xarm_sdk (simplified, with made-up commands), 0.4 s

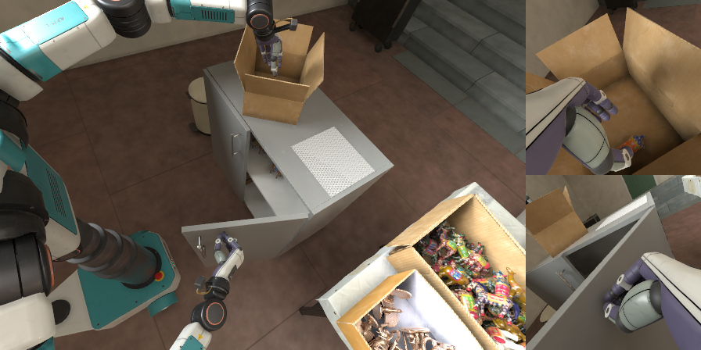R 367 -204 310, 10 93 -36, 99 -11 -1, 0, tips 14 43 120, 21 54 121, 4 50 123, -13 51 119, -28 54 107. L 770 158 546, 6 -33 -94, -68 -71 21, 50, tips 15 -15 122, 21 -80 123, 4 -80 123, -13 -81 119, -28 -82 106. Camera 303 -391 1059, 34 36 -87, 84 -53 11
right.set_servo_cartesian([366.9, -204.0, 309.8, -179.0, -69.1, 82.5])
right.set_gripper_position(0)
right.move_thumb(13.8, 42.8, 120.4)
right.move_index(20.8, 53.9, 120.8)
right.move_middle(4.3, 50.5, 122.8)
right.move_ring(-12.7, 51.3, 119.5)
right.move_little(-28.0, 53.7, 107.0)
left.set_servo_cartesian([770.1, 158.3, 545.8, 167.5, -15.4, -40.5])
left.set_gripper_position(456)
left.move_thumb(14.7, -14.9, 121.8)
left.move_index(21.1, -80.0, 122.7)
left.move_middle(3.6, -79.8, 123.1)
left.move_ring(-12.7, -80.6, 119.2)
left.move_little(-28.0, -82.3, 106.3)

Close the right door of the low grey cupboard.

right.set_servo_cartesian([416.2, -121.5, 310.6, -179.4, -67.0, 65.3])
right.move_thumb(13.0, 43.8, 119.5)
right.move_index(20.6, 53.3, 120.9)
right.move_middle(4.4, 49.7, 122.5)
right.move_ring(-12.7, 51.2, 119.5)
right.move_little(-27.8, 53.2, 106.9)
left.set_servo_cartesian([739.2, 158.8, 630.6, 167.1, -15.2, -43.1])
left.set_gripper_position(462)
left.move_thumb(14.9, -14.7, 121.7)
left.move_index(21.1, -80.2, 122.7)
left.move_middle(3.7, -79.7, 123.0)
left.move_ring(-12.7, -80.8, 119.2)
left.move_little(-28.0, -82.5, 106.5)
